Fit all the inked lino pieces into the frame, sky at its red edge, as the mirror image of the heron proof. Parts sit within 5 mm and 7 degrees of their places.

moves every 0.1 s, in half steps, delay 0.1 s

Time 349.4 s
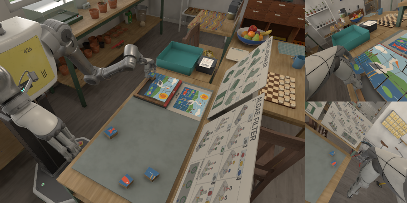C544 R428621331500600500589500454104t509490633i525612635m507613635r489613631e360591271 L496688502521597485442500419021t515475622i517424623m507452568r489453560e400690504

Lt500488497
Lt500488497
Lt500488497
Lt500488497
Lt500489497
Lt500489498
Lt500489498
Lt500489498
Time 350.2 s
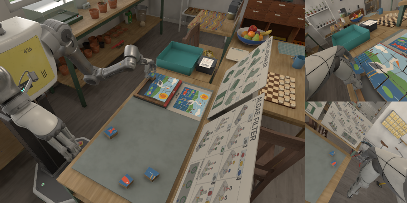C544 R428621331500600500589500454104t509490633i525612635m507613635r489613631e360591271 L497689503521597485442500419021t515475622i517424623m507452568r489453560e399690504

L498498499t500488497
Lt500488497
Lt500488497
Lt500488497
L497498500t500488497
L497500500t500489498
L494504500498500499500t500489498
L493506502497502497500t500489498
L494508500t500488497
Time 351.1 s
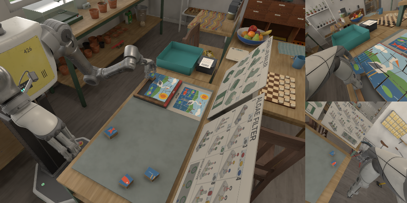C544 R428621331500600500589500454104t509490633i525612635m507613635r489613631e360591271 L496690502521596484442500419021t515475622i517424623m507452568r489453560e398691503

L497510500t500488497
L497510500t500488497
L500510500503500497500t500488497
L504508501504500495500t500488497
L504506501507500495500t500488497
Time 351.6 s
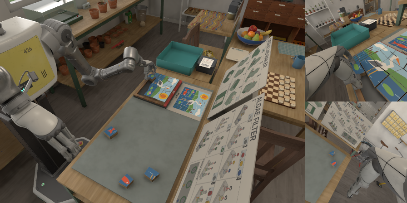C544 R428621331500600500589500454104t509490633i525612635m507613635r489613631e360591271 L496693502523596485441501419021t516475622i517424623m507452568r489453560e395691503

L501506498514500493500t500489498
L497508495520498488500t500489498
L495510493526498485500t500489498e470502501
L494508492526500485500t500488497
L494506495516502490500t500488497i502512497
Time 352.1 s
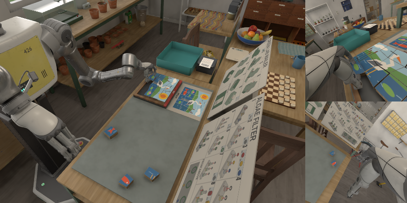C544 R428621331500600500589500454104t509490633i525612635m507613635r489613631e360591271 L497695502531595500443519420021t515475622i517424623m507452568r489453560e390692503

L497502497t500488497
Lt500488497
Lt500488497i502512496
Lt500491498i501509497
L499498502t500497499i500503499
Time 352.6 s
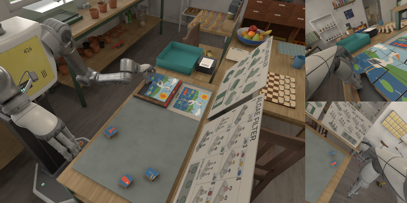C544 R428621331500600500589500454104t509490633i525612635m507613635r489613631e360591271 L497696502534594504443524422021t515475622i517424623m507452568r489453560e388692503

L500498503t500501500i500499500
hold
L500498503t500501500i500499500
L500492503
L499486502t500503500i500497500
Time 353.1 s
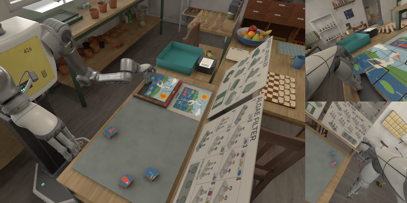C544 R428621331500600500589500454104t509490633i525612635m507613635r489613631e360591271 L497696502534594504443524422024t515477622i517422624m507452568r489453560e388692503

L497478500t499504500i499495500m500501504r500501503
L498474499i499496500m500501506r500503506
L498476490500502500500m500500507r500503507
L498482477500508500500m500500507r500502507
L499490452499514502500m500500506r500501505
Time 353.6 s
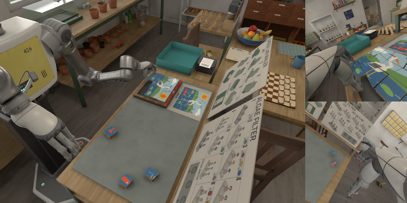C544 R428621331500600500589500454104t509490633i525612635m507613635r489613631e360591271 L497690500534594504441524423030t515481622i516417624m507452575r489456568e391692503

L499496431497522503500m500501505e511502491
L500498411496528502500r500500502e512502489
L499498399496532502500e516504485
L499498394495532503500e519506477
L500498392495534503500e524504475
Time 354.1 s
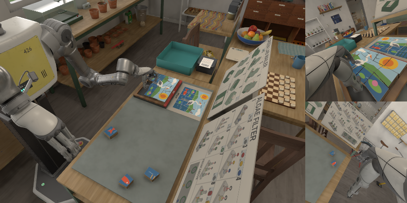C544 R428621331500600500589500454104t509490633i525612635m507613635r489613631e360591271 L497690476531595493424521439029t514481622i516417624m507453580r489457571e394693499

L500498392496534505500e526502475
L500498392496534505500e530502473
L499498394496534505500e532502472
L500498392496534505500e534502469
L500498392496534505500e538500467
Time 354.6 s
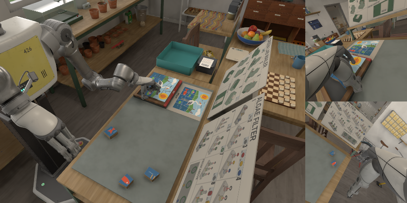C544 R428621331500600500589500454104t509490633i525612635m507613635r489613631e360591271 L497690451525596484410517461029t514481622i516417624m507453580r489457571e400693494

L500498392496534505500e541498467
L501498393496534505500
L503498392496534505500
L501498391496534505500
L501498391498534506500
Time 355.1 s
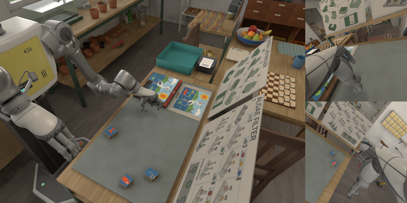C544 R428621331500600500589500454104t509490633i525612635m507613635r489613631e360591271 L497690419514596476401512492029t514481622i516417624m507453580r489457571e412692482

L501498391498534506500e552486458
L501498391498534506500
L501498393498534506500
L501498391498534506500
L501502391499534504500
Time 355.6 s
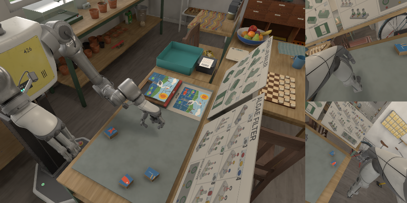C544 R428621330500600500589500454104t509490633i525612635m507613635r489613631e360591271 L497690391501596473403507522029t514481622i516417624m507453580r489457571e425688470

L502504389499534504500
L501508391499532504500
L501510391499532504500e554464452
L501510391499534504500e568454460
L503508395499532504500e564450455
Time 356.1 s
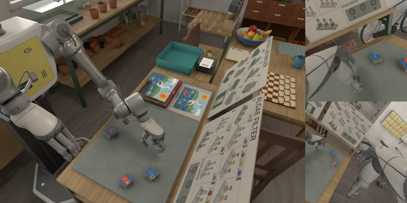C544 R428621330500600500589500454104t509490633i525612635m507613635r489613631e360591271 L497692365490597476412503547029t514481622i516417624m507453580r489457571e435683458

L501504409499528504500
L500498426499522502500e539458457
L500496450499514502500e535464477
L502496473499508502500e528472489
L501498490e515486495
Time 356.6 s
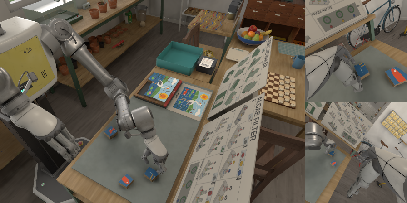C544 R427621330500600500589500454104t509490633i525612635m507613635r489613631e360591271 L497693345483596480423500564029t514481622i516417624m507453580r489457571e447671448

hold
L500498503
hold
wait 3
L500498506
hold
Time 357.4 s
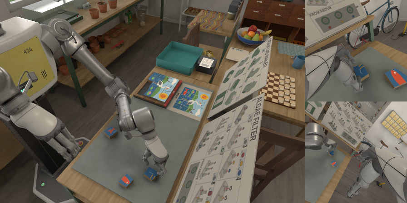C544 R428621330500600500589500454104t509490633i525612635m507613635r489613631e359591271 L497693345482596479423500564029t514481622i516417624m507453580r489457571e449670448

hold
L499498502
hold
Lt500502502i500498502
L497506497500502500500t499504504i500495505
L494512492
L491518489
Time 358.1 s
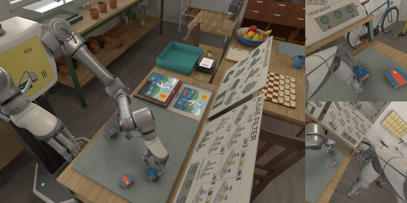C544 R428621330500600500589500454104t509490633i525612635m507613635r489613631e360591271 L497694344482596479424500565034t514484625i516414627m507453580r489457571e449670448

L491520489
L494522495t500501501
L497520500
L499512502t500501501
hold
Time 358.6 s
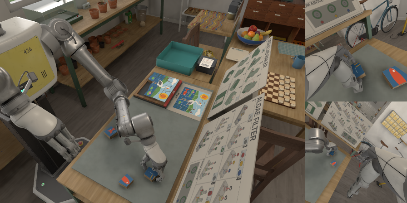C544 R428621330500600500589500454104t509490633i525612635m507613635r489613631e360591271 L496700342482596479424500565037t513486627i516412629m507453580r489457571e447671447

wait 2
Lt501497496i500503496
Lt501493495i500507495
Lt502490496i501509496
Lt502491498i501510498
Lt499502503i500502500
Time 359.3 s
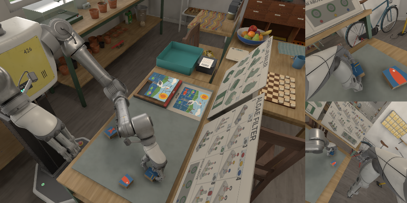C544 R428621330500600500589500454104t509490633i525612635m507613635r489613631e360591271 L496700342482596479424500565028t515480623i517418624m507453580r489457571e447671446

Lt499497503i501506499m500500497r500500498
Lt500490501i501510498r500500497
Lt500488499m500500496r500500497
Lt501487496i502512496m500500497r500500497
Lt501487494m500500497r500500497
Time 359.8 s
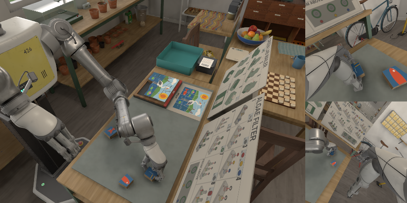C544 R427621330500600500589500454104t509490633i525612635m507613635r489613631e360591271 L496700342482596479424500565028t514481626i516420624m507453576r489457568e447671446

L499496504t501487494i502513496m500500497r500500497
L499492504t501487495i501512496m500500497r500500497
L499480502t501487497m500500497r500499497
L499460502t501488498m500500497r500499497
L499448507500498500500t501488498m500500497r500499497
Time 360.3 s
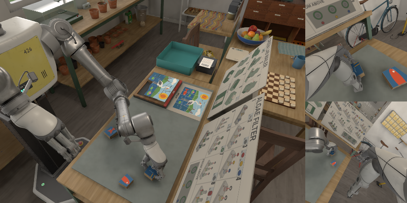C544 R428621330500600500589500454104t509490633i525612635m507613635r489613631e360591271 L496696342482596479424500565028t515481622i517420624m507453571r489456563e448671446

L499450520500496500500t501488498m500499497
L496460541500488500500t501487498r500499498
L495472567500480500500t501487498
L496484588500472500500t501487498m500499499r499498499
L494494605500468500500t501487498
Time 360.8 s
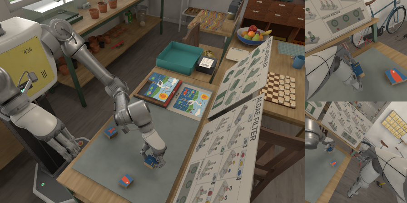C544 R428621330500600500589500454104t509490633i525612635m507613635r489613631e360591271 L495688352485596477417500556028t515481623i517420624m507452568r489455560e448672451

L494498615500464500500t501487498
L494500618502464501500t501487498
L492500617502464501500t501487498e466528565
L494500615503462500500t501487498e465524562
L494502615503462500500t501487498e461522558
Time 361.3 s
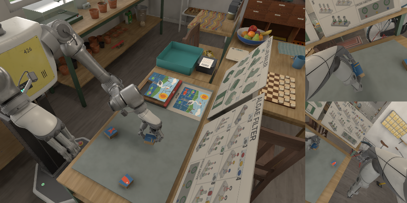C544 R428621330500600500589500454104t509490633i525612635m507613635r489613631e359591271 L494687383494596473403501524029t514481623i517420624m507451568r488453560e436683472

L494502615502464501500t501487498e459520554
L492500617502464501500t501487498e459518554
L494500618502462501500t501487498e460514550
L494500618503462500500t501487498e459512549
L494500615503462500500t501487498e460510547
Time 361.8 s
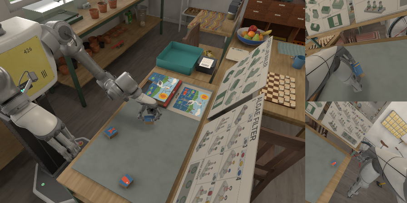C544 R428621331500600500589500454104t509490633i525612635m507613635r489613631e359591271 L493687413503596472400500491029t514481623i517420624m507451568r488453560e424687486

L492500614503462500500t501487498e460506544
L494502615502462501500t501487498e461504543
L494502615502464501500t501487498
L494500615502464501500t501487498
L494500615503462500500t501487498
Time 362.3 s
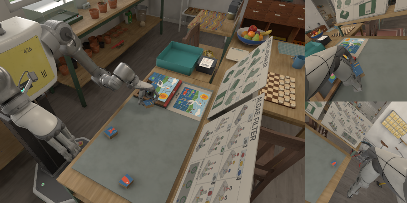C544 R428621331500600500589500454104t509490633i525612635m507613635r489613631e360591271 L492687442511596475408500460029t514481623i517420624m507451568r488453560e413689498

L494500615503462500500t501487498e467498535
L494500615503462503500t501487498e469496537
L494500615502462501500t501487498e470496532
L492500614503462500500t501487498e471496528
L492500614503462500500t501487498e474496528
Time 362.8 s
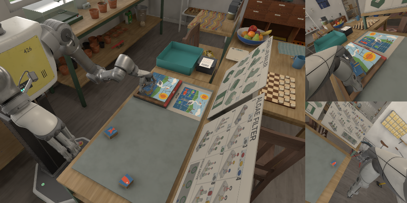C544 R428621331500600500589500454104t509490633i525612635m507613635r489613631e360591271 L491687469517596479424499435029t514481623i517420624m507451568r488453560e405688505

L493500604503466500500t501487498e478494523
L494504587502470501500t501487498e483496517
L495506564502478501500t501487498
L498506543503486500500t501487498
L498506524503492500500t501487498
